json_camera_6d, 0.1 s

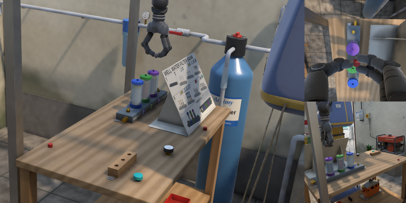R 16 -220 2174, -8 94 34, 89 22 -40, 5, tips 0 -16 158, 15 12 160, -15 12 160. Base. Camera 798, 8 -93 -35
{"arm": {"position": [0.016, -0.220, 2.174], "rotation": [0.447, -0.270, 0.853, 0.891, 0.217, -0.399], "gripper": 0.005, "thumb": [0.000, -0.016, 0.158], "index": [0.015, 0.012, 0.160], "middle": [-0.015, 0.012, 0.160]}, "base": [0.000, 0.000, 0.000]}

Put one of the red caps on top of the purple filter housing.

{"arm": {"position": [0.007, -0.191, 2.203], "rotation": [0.401, -0.284, 0.871, 0.912, 0.217, -0.349], "gripper": 0.000, "thumb": [0.000, -0.013, 0.156], "index": [0.015, 0.009, 0.158], "middle": [-0.015, 0.010, 0.158]}, "base": [0.000, 0.000, 0.000]}
